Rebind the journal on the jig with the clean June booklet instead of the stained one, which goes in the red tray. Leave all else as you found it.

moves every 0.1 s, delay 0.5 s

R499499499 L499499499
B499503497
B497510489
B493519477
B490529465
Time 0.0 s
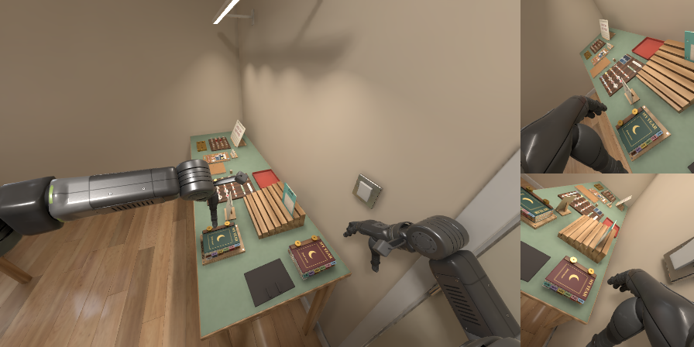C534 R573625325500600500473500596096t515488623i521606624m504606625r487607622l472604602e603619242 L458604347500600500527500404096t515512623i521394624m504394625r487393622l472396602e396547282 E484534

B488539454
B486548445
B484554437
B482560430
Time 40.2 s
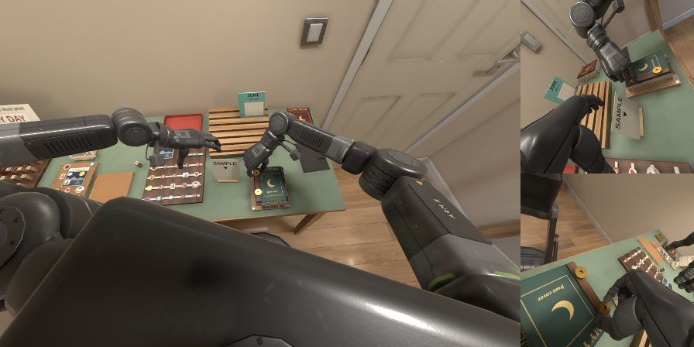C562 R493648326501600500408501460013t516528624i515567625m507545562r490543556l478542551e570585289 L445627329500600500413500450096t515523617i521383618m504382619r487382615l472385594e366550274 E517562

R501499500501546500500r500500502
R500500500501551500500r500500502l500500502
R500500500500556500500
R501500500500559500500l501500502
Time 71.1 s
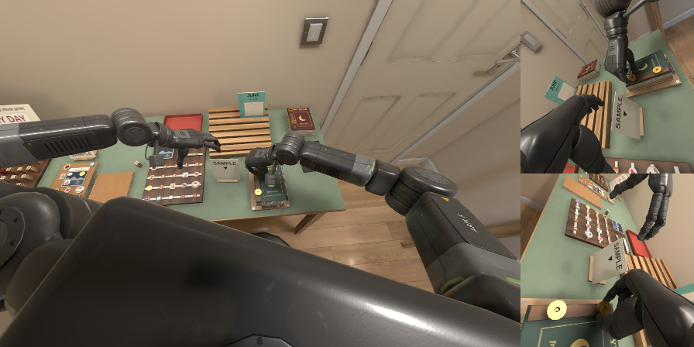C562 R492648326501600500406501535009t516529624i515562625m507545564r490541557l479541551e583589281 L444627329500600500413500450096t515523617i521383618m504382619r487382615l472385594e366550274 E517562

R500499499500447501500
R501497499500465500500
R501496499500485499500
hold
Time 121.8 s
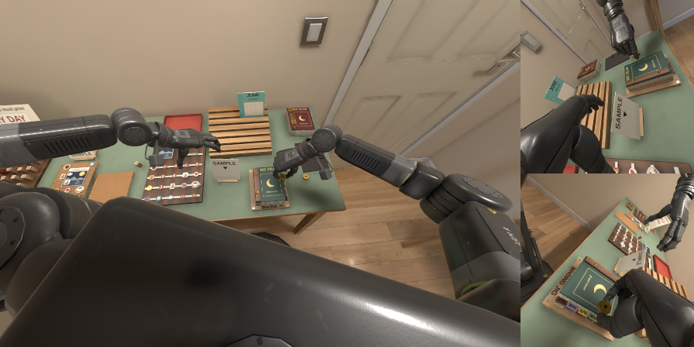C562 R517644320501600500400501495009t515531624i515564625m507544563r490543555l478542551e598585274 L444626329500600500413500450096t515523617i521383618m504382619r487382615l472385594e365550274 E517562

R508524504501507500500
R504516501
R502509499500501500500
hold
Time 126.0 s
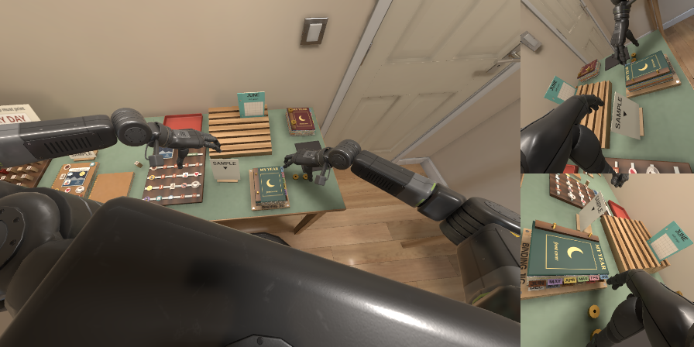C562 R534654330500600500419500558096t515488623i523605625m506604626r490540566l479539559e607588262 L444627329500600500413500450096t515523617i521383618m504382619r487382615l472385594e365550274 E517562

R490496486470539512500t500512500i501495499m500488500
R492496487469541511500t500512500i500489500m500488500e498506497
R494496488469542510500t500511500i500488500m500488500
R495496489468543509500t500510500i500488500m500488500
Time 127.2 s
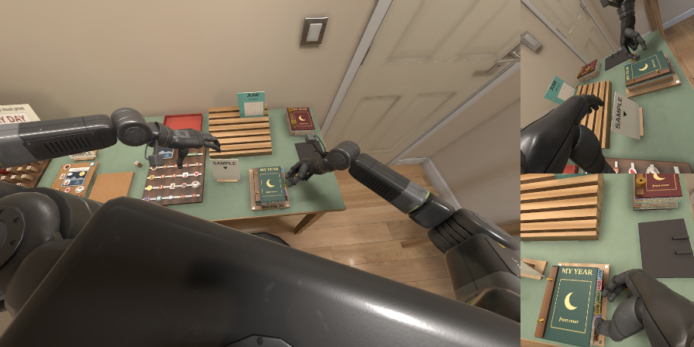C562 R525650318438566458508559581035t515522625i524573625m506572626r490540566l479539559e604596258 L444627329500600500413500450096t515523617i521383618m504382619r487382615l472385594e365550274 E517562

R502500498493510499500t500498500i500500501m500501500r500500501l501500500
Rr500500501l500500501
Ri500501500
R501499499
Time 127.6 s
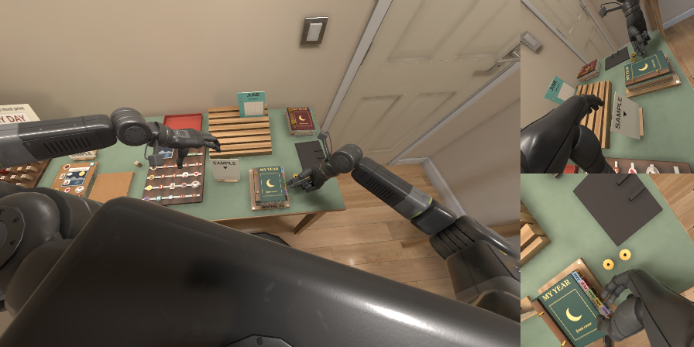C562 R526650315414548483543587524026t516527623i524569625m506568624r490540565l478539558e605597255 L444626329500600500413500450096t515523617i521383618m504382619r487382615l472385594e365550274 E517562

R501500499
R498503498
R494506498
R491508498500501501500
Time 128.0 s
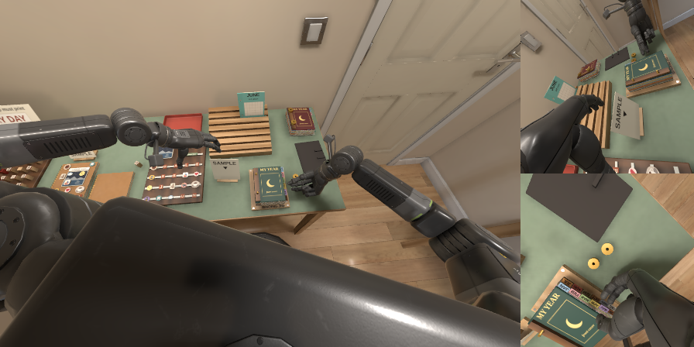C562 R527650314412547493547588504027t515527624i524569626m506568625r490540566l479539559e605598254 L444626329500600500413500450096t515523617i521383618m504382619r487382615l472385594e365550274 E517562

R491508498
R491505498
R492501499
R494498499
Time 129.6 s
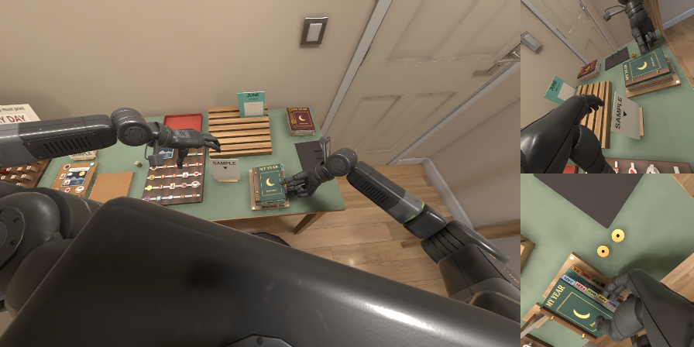C562 R519648313408538493538593503027t515527623i524568625m506570625r490540566l479539559e602601253 L444626329500600500413500450096t515523617i521383618m504382619r487382615l472385594e365550274 E517562

Rt500495501m500502501
Rt500501499
R501500499t500511499i500493500m500499500
Rt500508499m500498499
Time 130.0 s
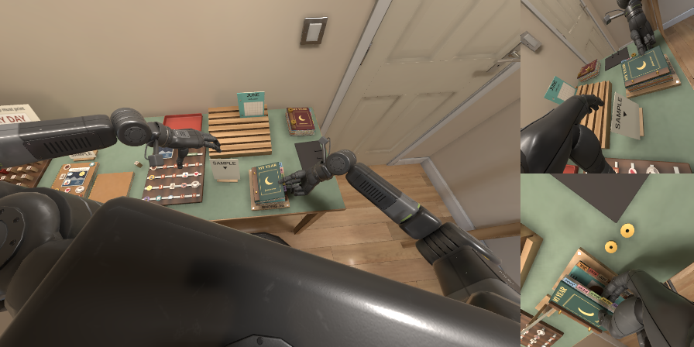C562 R516648315404528493528596502019t515532623i523567625m506566625r490540564l479539558e600603253 L444626329500600500413500450096t515523617i521383618m504382619r487382615l472385594e365550274 E517562

Rt500505500i499498499
Rt500503500i499500499
Rt500503500
Rt500504500
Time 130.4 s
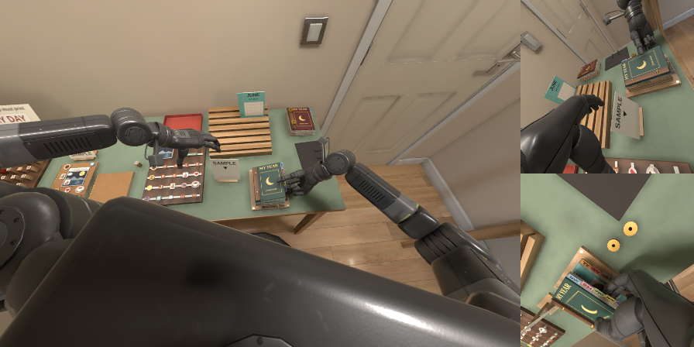C562 R515647315404527493527596502032t515524625i524570626m506570626r490540566l479539559e600603253 L444627329500600500413500450096t515523617i521383618m504382619r487382615l472385594e365550274 E517562

Rt500503499i500496499m500498499
Rt501512496i499491498m500493498r500500498l500500498
R501500500t503522490i498486496m500487495r500500497
Rt504527487i498484495m499485494l501500497
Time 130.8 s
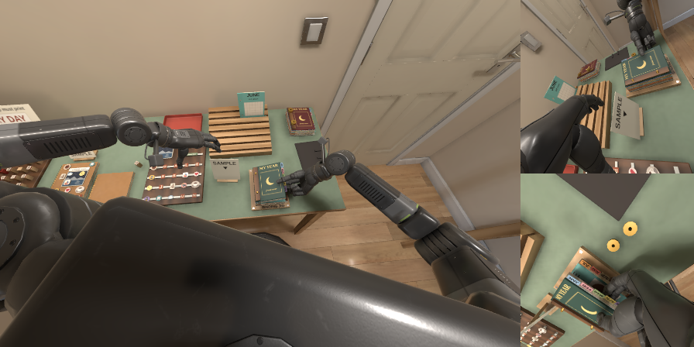C562 R515648315404527493527596502021t515532624i524568626m506568625r490540566l479539559e600603253 L444627329500600500413500450096t515523617i521383618m504382619r487382615l472385594e365550274 E517562

Rr500500497
Rt503526488i498483494m499485494r500500497l501501498
Rl500500498
Rr499500497l500500498
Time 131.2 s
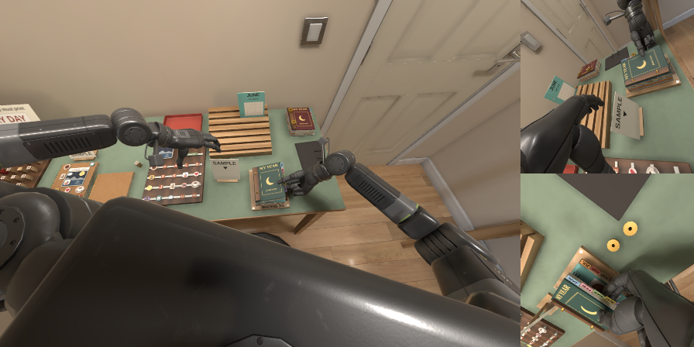C562 R515648315404527493527596502014t515537623i524565625m506566625r490540565l479539558e600603253 L444626329500600500413500450096t515523617i521383618m504382619r487382615l472385594e365550274 E517562

Rl500500498
Rt503526487r500501497l500501498
Rr500501498l500501498
Rr500501498
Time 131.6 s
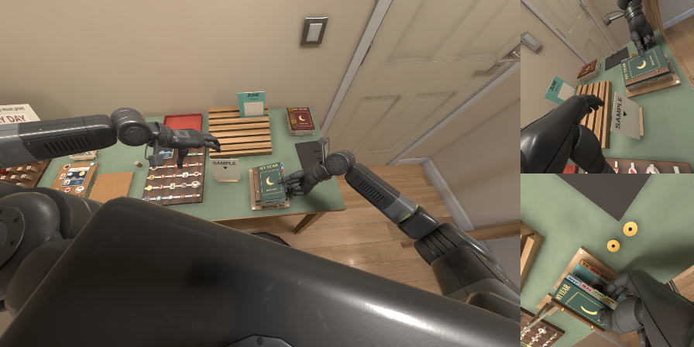C562 R515648315404527493527596503012t515538623i524565625m506565624r491540561l479540555e600603253 L444626329500600500413500450096t515523617i521383618m504382619r487382615l472385594e365550274 E517562

Rr500501499l500501499
Rr500501499l500501499
Rr500501499l500501499
Rr499501499
hold
hold
Rr500501500
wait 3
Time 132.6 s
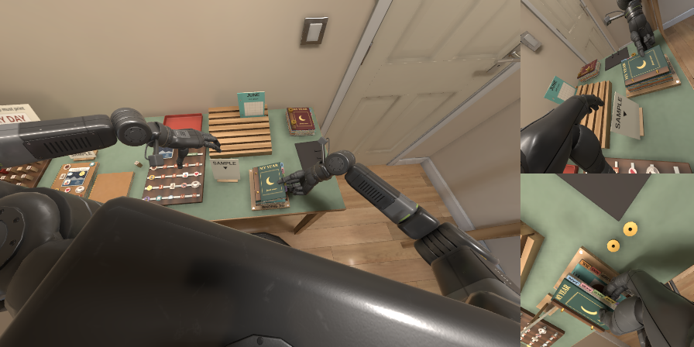C562 R515648315404527493527596502012t515538623i524565625m506565624r490542556l478542551e600603253 L444626329500600500413500450096t515523617i521383618m504382619r487382615l472385594e365550274 E517562

hold
hold
hold
Rt503525488
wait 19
R501500499
hold
hold
hold
hold
hold
hold
hold
hold
hold
hold
hold
hold
hold
hold
Rt502525488
hold
hold
hold
hold
R501500499500500503500
R501500499499500506500
R501501499499500509500
R501500499500500510500
R501497499500501509500t503525488
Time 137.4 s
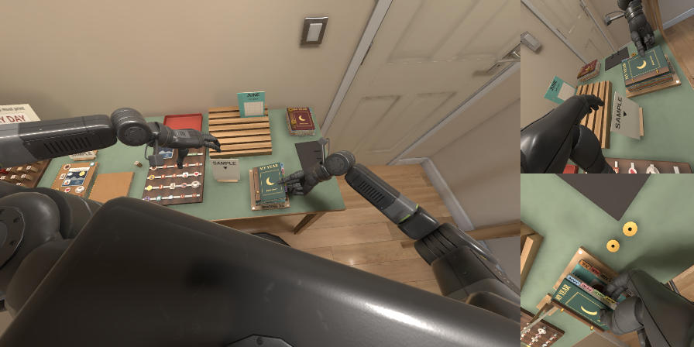C562 R515648315404527493527596502012t515538623i524565625m506565624r490543556l478542551e600603253 L444626329500600500413500450096t515523617i521383618m504382619r487382615l472385594e365550274 E517562

R501493499500500506500
R501489499500500504500
R501486500500500503500t502526488
R501487499500500503500
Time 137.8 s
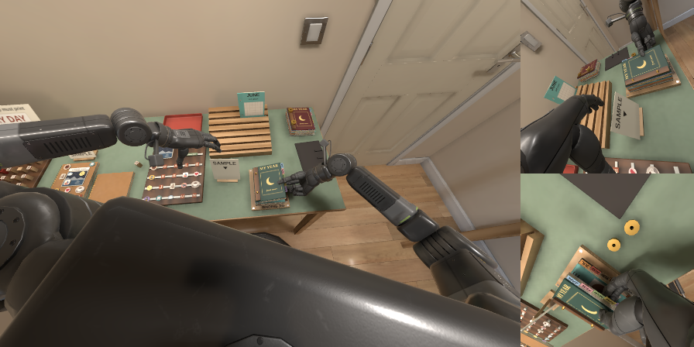C562 R515648315402518493518598502012t515537623i524564625m506564624r490543556l478542551e600605251 L444626329500600500413500450096t515523617i521383618m504382619r487382615l472385594e365550274 E517562

R502489499500500504500
R502494499499500506500
R502497500499500507500
R502499500500500505500
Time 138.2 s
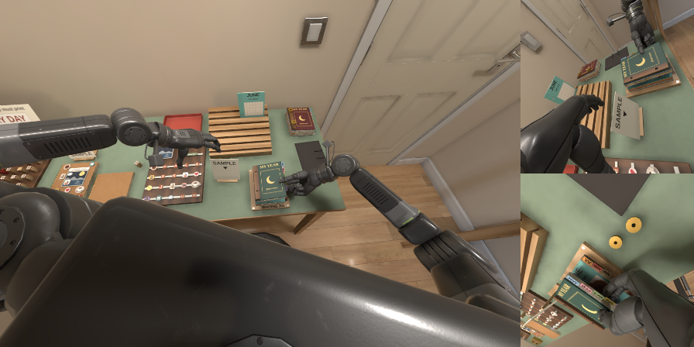C562 R516645315401511493511599501012t516537623i524564625m506564624r490543556l478542551e600605249 L444627329500600500413500450096t515523617i521383618m504382619r487382615l472385594e365550274 E517562

Rm500487495
hold
R501499500
hold
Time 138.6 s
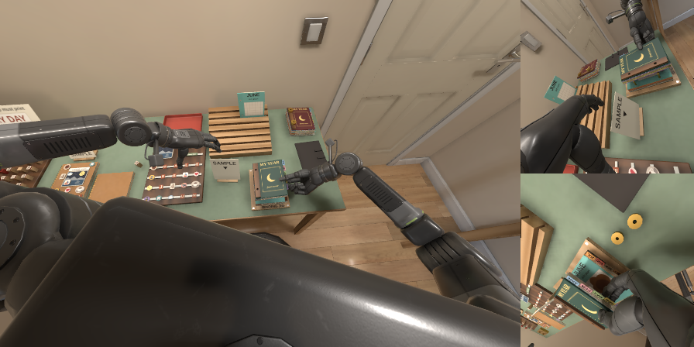C562 R516642315400505493505600500012t515537623i524564625m506564624r490543556l478542551e601605248 L444626329500600500413500450096t515523617i521383618m504382619r487382615l472385594e365550274 E517562

hold
R501499500500500501500
hold
hold
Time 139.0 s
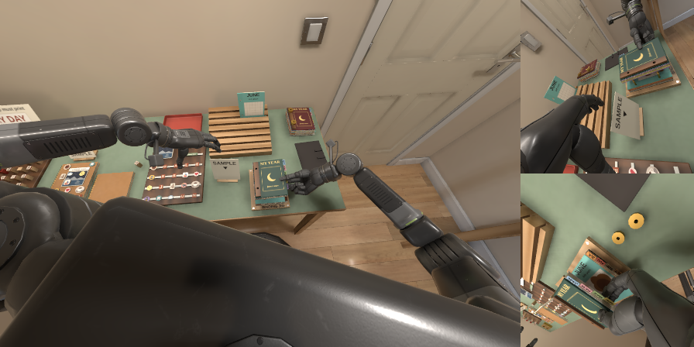C562 R516641315400502493502600501012t515537623i524564625m507564624r490543556l478542551e601606248 L444626329500600500413500450096t515523617i521383618m504382619r487382615l472385594e365550274 E517562

hold
hold
hold
hold
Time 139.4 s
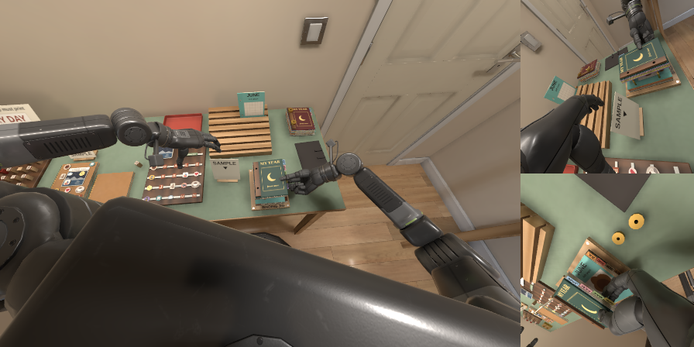C562 R516642315400502493502600500012t515537623i524564625m507564624r490543556l478542551e601606248 L444626329500600500413500450096t515523617i521383618m504382619r487382615l472385594e365550274 E517562

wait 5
R504497499500500502500
R509496500500500504500
R518495501499500506500
R526493501499500508500 L502499499500501500500
R535492502500499508500 L508500497500502500500
R542493502500499506500 L515502495500503500500
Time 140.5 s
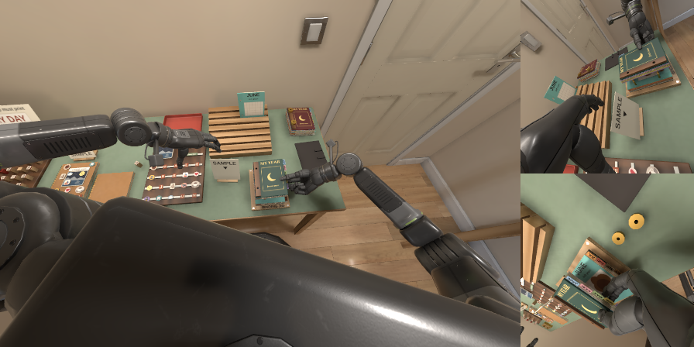C562 R516641315400502493502600500012t515537623i524564625m507564624r490543556l478542551e600606248 L444626329500600500413500450096t515523617i521383618m504382619r487382615l472385594e365550274 E517562

R546494503500500504500e514489496 L527505490500505500500
R549494503 L538508486500507500500
R551495503 L547510483500509500500
R551495503500500501500m499487494 L550510483500510500500
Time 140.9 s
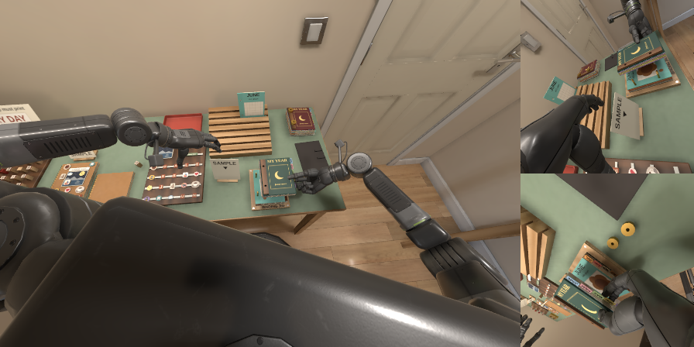C562 R524639315400493493493600499012t515537623i524564625m507564624r490543556l478542551e602606245 L444627329500600500413500451096t515523617i521383618m504382619r487382615l472385594e365550274 E517562

R548495503 L552510482501511500500
R542495503 L552510481501511499500e536508549
R530496502500500501500 L551511481500511499500e540512546
R520497501i498485495 L549511482500510500500
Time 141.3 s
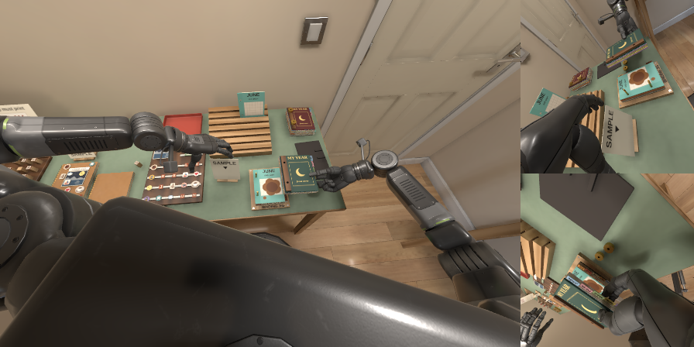C562 R544637316401489493489599499012t515537623i524564625m507564624r490543556l478542551e608601243 L457629325500600500409500458096t515523617i521383618m504382619r487382615l472385594e368550284 E517562

R509499499500499501500 L546513484500509500500
L544515487500509500500
L537520492500508501500
L529523496500507502500
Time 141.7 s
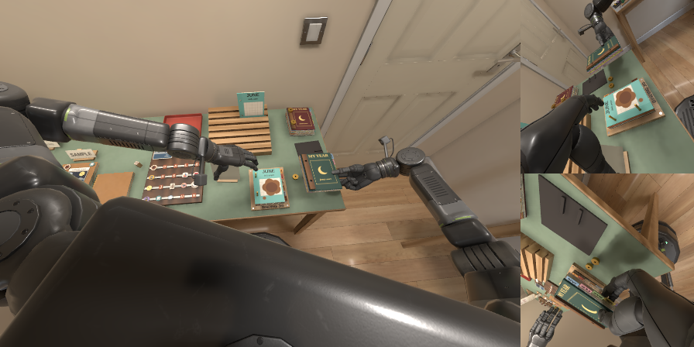C562 R560635317401488493488599499012t515537623i524564625m507564624r490543556l478542551e611597243 L475634318500600500404500471096t515523617i521383618m504382619r487382615l472385594e381553304 E517562

L519527498500505502500
L510527500500503501500e520515505
L503526500e511514501
L500521500
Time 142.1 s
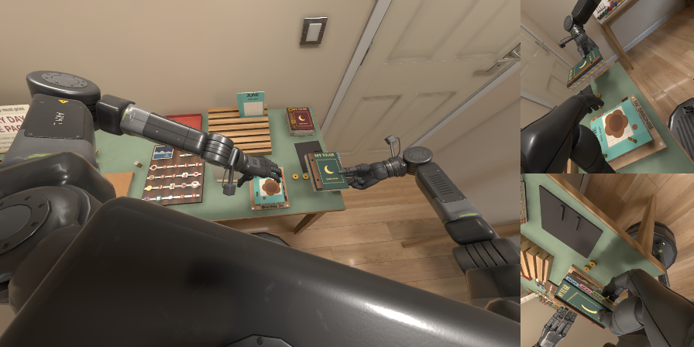C562 R566635318401487493487599499012t515537623i524564625m507564624r490543556l478542551e611596245 L497641311499600500401499487096t515523617i521383618m504382619r487382615l472385594e399561319 E517562

L499515499
L499510499
hold
L499501500
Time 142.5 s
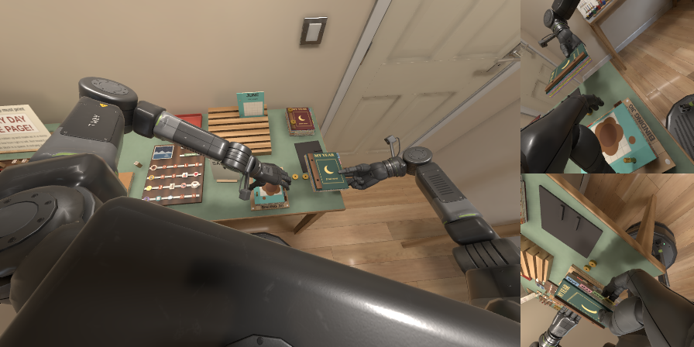C562 R566635318401487493487599499012t515537623i524564625m507564624r490543556l478542551e610596244 L504651311496600499400496493096t515523617i521383618m504382619r487382615l472385594e412567324 E517562

hold
L499500500
Rm499488495
hold
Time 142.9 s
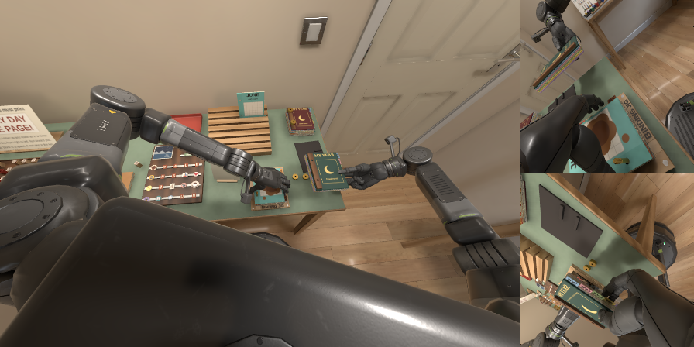C562 R566635318401487493487599499012t515537623i524564625m507564624r490543556l478542551e611596244 L504658310497600499400496493096t515523617i521383618m504382619r487382615l472385594e414572324 E517562

hold
hold
L499498499
L498498498
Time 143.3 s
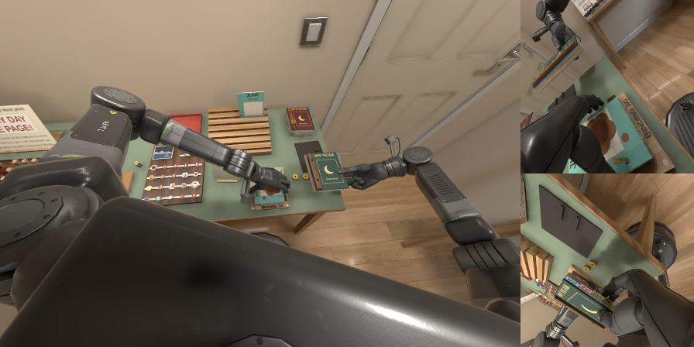C562 R566635318401487493487599499012t515537623i524564625m507564624r490543556l478542551e611596245 L504658311497600500400497493096t515523617i521383618m504382619r487382615l472385594e414572324 E517562

hold
Rt502527487
hold
hold
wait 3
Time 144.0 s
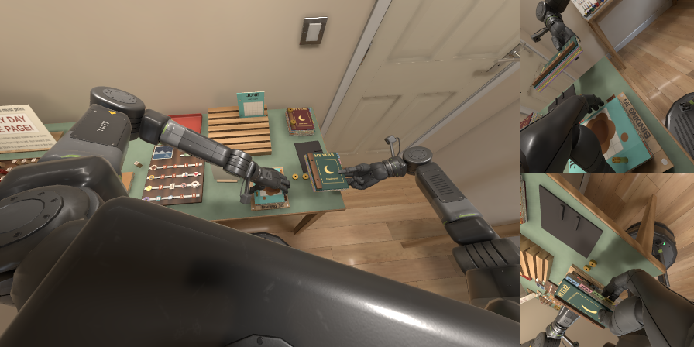C562 R566635318401487493487599499012t515537623i524564625m507564624r490543556l478542551e611596245 L504658310497600500400497493096t515523617i521383618m504382619r487382615l472385594e413572324 E517562

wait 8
L498500501t500496502i500506503m500505503r500505503l500504503
L498501502t500490505i500511506m500511506r500510506l500509507
L498501502501499500500t500495503i500503502m500501500r500506504l500506504
Lt500496501i500501500m500500499r500503502l500503502
Lt500494501i500502500m500500499
Lt500494501i500505501
Lt500493502i500507503m500504502r500504502l499499500
L499500499r500505502l499500500
L499498499i499508503m500504501
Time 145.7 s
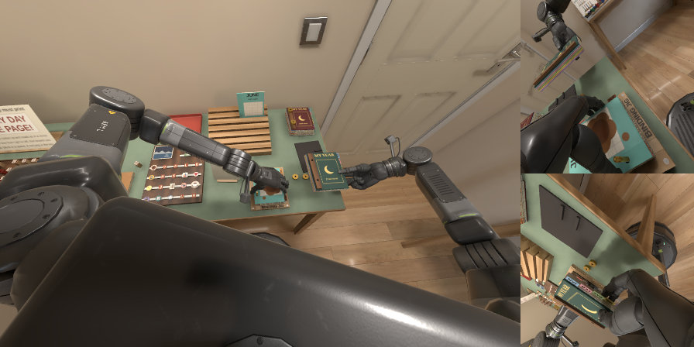C562 R566635318401487493487599499012t515537623i524564625m507564624r490543556l478542551e611596245 L504658311497600500400497493096t515518620i521389621m504387622r488389620l472392600e413572323 E517562

L498495499t500493502i499509503m500504501l500501501
L498491499
L499487498
L499486498
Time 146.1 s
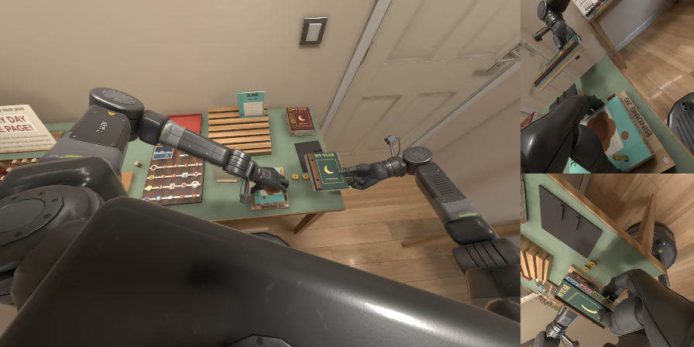C562 R566635318401487493487599499012t515537623i524564625m507564624r490543556l478542551e611596245 L503659311497600501400497492096t515514621i521388620m504387621r488388619l472395602e413573323 E517562

L499488499
hold
L499497499
hold
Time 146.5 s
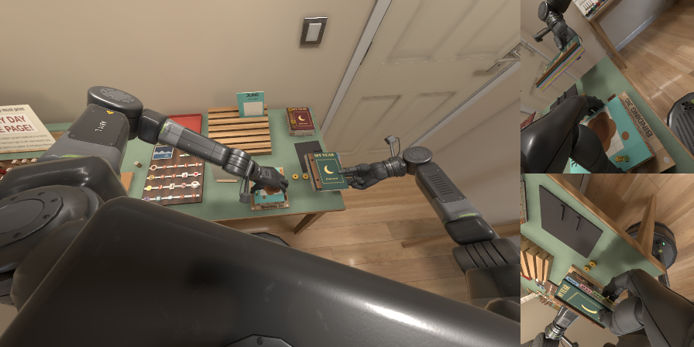C562 R566635318401487492487599499012t515537623i524564625m507564624r490543556l478542551e611596245 L503657311497600500400497492096t515514621i521389621m504389622r488390620l472395602e412571323 E517562

hold
hold
Rt503527487 Lt498494501i500509503r500503501
hold
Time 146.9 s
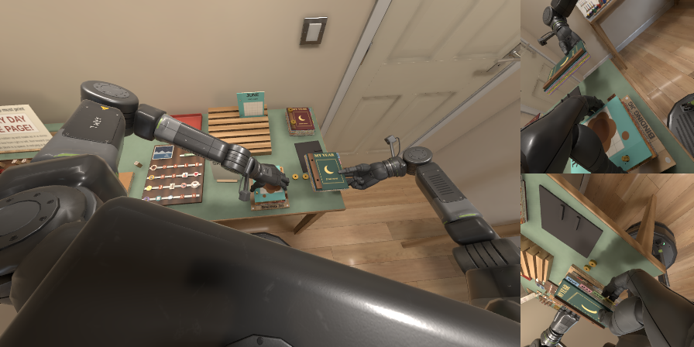C562 R566635318401487493487599499012t515537623i524564625m507564624r490543556l478542551e611596245 L503653311497600500400497492096t516514622i521389621m504389622r488390620l472397603e412569324 E517562

hold
hold
hold
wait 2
Rt502527487
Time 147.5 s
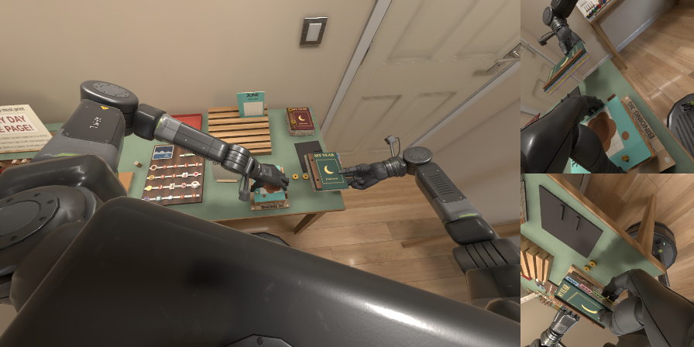C562 R566635318401487493487599499012t516537623i524564625m507564624r490543556l478542551e611596244 L503653311497600500400497492096t515514622i521389621m504389622r488390620l472397603e412569324 E517562

Li500510504
hold
L499496500
L499493500
L498489499
L497486498
L490487496500497500500
L482491493500495500500
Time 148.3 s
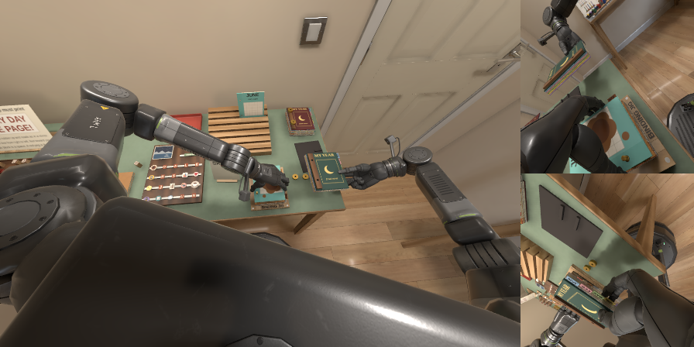C562 R566635318401487493487599499012t516537623i524564625m507564624r490543556l478542551e611596245 L503653311497600500400497492096t515514622i521389621m504389622r488390620l472397603e412569324 E517562

L475496491500494500500e475499487
L473499490500494500500
L472501490500494500500
L473502490500495500500
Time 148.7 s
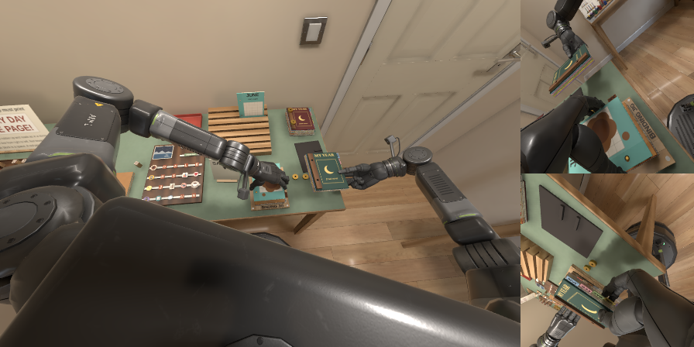C562 R566635318401487493487599499012t516537623i524564625m507564624r490543556l478542551e611596244 L502648311497600500400497492096t515514622i521389621m504389622r488390620l472397603e410567324 E517562

L479503492500497500500
L487505495500498500500
L494506498
L498506499t499495501i500511504r500502500
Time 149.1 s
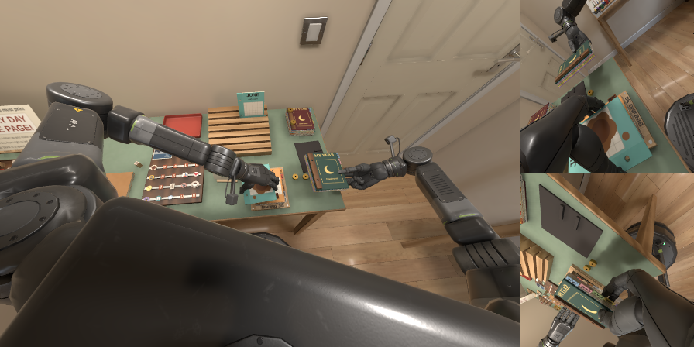C562 R566635318401487493487599499012t516537623i524564625m507564624r490543556l478542551e611596245 L493647308497600500402497483096t515514622i521389621m504389622r488390620l472397603e401566319 E517562

Li500510503
L499504499
Lr499500500
hold
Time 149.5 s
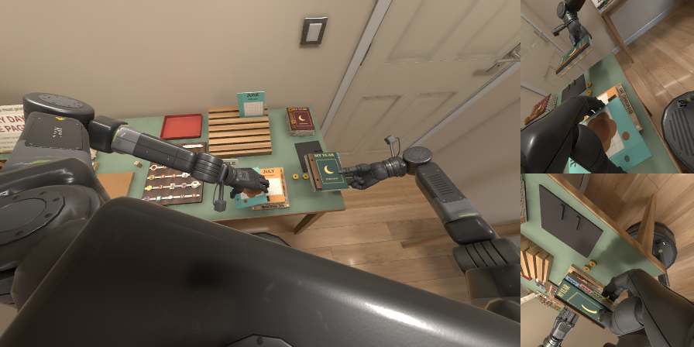C562 R566635318401487493488599499012t516537623i524564625m507564624r490543556l478542551e611596245 L485649305497600500402497479096t515514622i521389621m504389622r488390620l472397603e393567313 E517562

hold
hold
hold
hold
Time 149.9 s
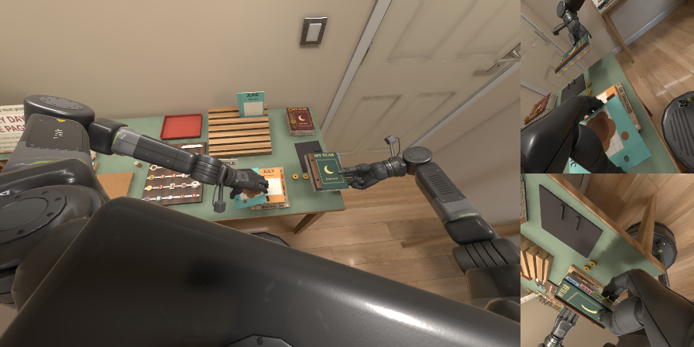C562 R566635318401487493487599499012t516537623i524564625m507564624r490543556l478542551e611596245 L485650305497600500402497479096t515514621i521388621m504390622r488390620l472397603e392568312 E517562

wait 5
Rm499488496 Lr501500500
hold
hold
Rm499488495
hold
hold
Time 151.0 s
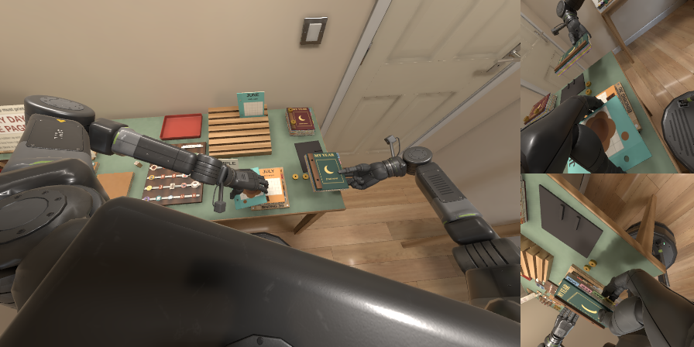C562 R566635318401487493488599499012t516537623i524564625m507564624r490543556l478542551e611596245 L485650305497600500402497478096t515514621i521388621m504391623r487389619l472397603e392568312 E517562

hold
hold
hold
hold
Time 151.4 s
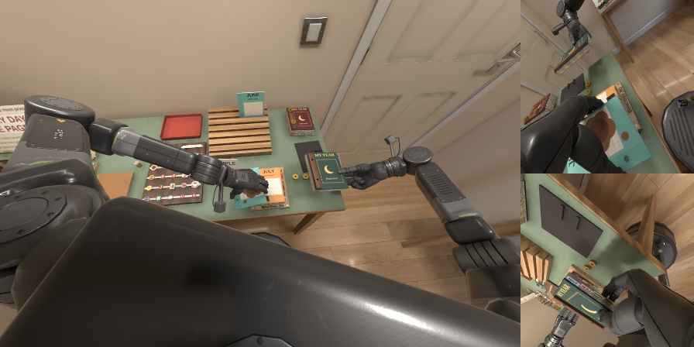C562 R566635318401487493488599499012t515537623i524564625m506564624r490543556l478542551e611596245 L485650305497600500402497478096t514514621i522388621m504391623r488389619l472397603e392568312 E517562

Lt501495501i499510504r500501500
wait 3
Lr500499500
hold
Lt499496501r500501500
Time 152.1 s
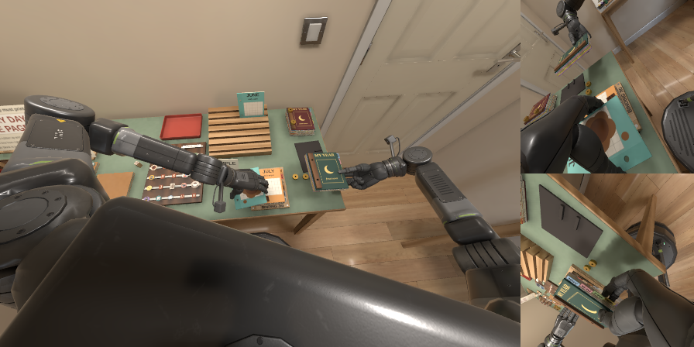C562 R566635318401487493488599499012t515537623i524564625m506564624r490543556l478542551e611596245 L485650305497600500402497478096t515514621i521388621m504391623r488389619l472397603e392568312 E517562

hold
hold
hold
hold
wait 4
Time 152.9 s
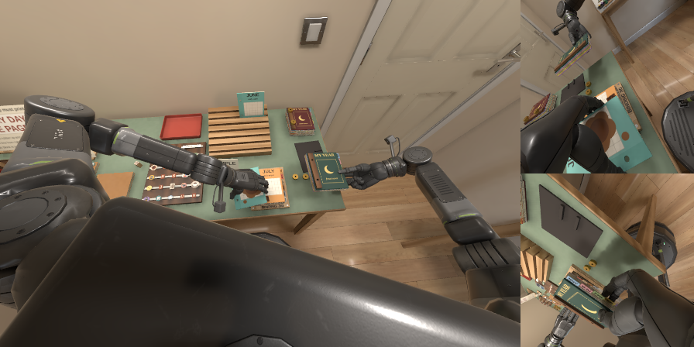C562 R566635318401487493487599499012t515537623i524564625m506564624r490543556l478542551e611596245 L485650305497600500402497479096t515515621i521388621m504391623r488389619l472397603e392568312 E517562

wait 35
Lt500495501i499512504r500501501
hold
hold
Li500510503r500503501
hold
hold
Rt502527487
L499500500
L499498500
L500494499i500511504
